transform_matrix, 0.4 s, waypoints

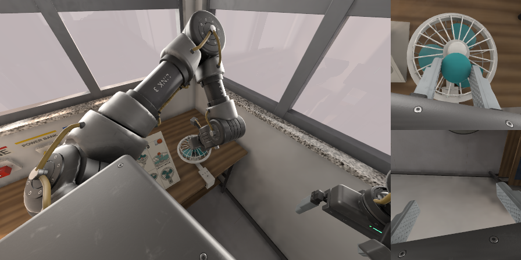R 355 -154 336, 0 0 -100, 0 100 0, 110. L 432 303 216, 25 51 -82, 89 -45 -1, 40. Base. Head 40 45. Camera 113 51 709, 55 45 -70, 64 -77 0
right matrix: -1.000 0.001 0.001 0.355 0.001 1.000 0.002 -0.154 -0.001 0.002 -1.000 0.336; gripper: 0.110
left matrix: 0.377 0.891 0.253 0.432 0.733 -0.454 0.506 0.303 0.566 -0.005 -0.824 0.216; gripper: 0.040
base: 0.000 0.000 0.000
head: 0.691 0.779

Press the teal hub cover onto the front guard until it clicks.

right matrix: -1.000 0.001 0.001 0.355 0.001 1.000 0.001 -0.153 -0.001 0.001 -1.000 0.336
left matrix: 0.377 0.891 0.254 0.446 0.734 -0.454 0.505 0.331 0.565 -0.004 -0.825 0.201; gripper: 0.031
